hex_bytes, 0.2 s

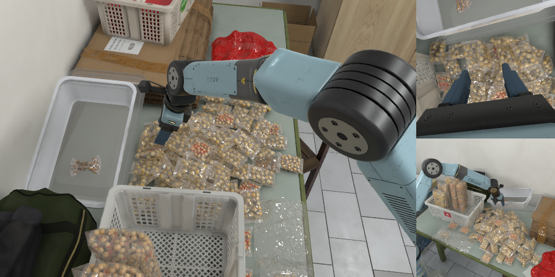R -88 734 715, -32 94 14, 6 -13 99, 60. Camera 936, 4 73 68, 100 -5 0

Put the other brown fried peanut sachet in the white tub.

5BB87376481E80783D5C4
